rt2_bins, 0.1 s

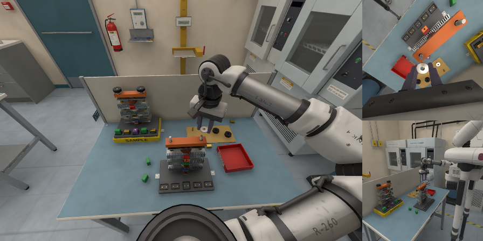R 603 -48 279, 1 0 -100, 36 93 0, 29. Base. Camera 252 8 646, 72 7 -69, 9 -100 0

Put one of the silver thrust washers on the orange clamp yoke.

0 125 130 127 130 130 128 216 128 128 128
